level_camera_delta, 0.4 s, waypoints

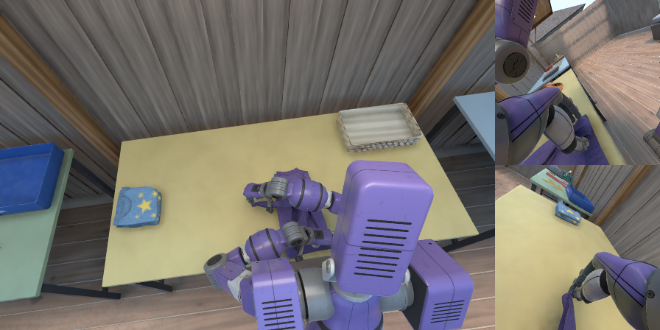R -39 1090 430, 0 100 0, -92 0 40, 0, tips 14 47 124, 22 54 126, 4 45 124, -12 47 122. L 249 1126 246, 20 98 2, -97 20 -11, 38, tips 15 -20 125, 21 -73 126, 4 -73 125, -13 -74 122. Base. Camera 1943, -5 87 49, 100 6 0

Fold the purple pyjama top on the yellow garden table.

R500500500t506531483i497477489m502491494r500501500 L506511502499500510499t500500500m500500500 B500500500
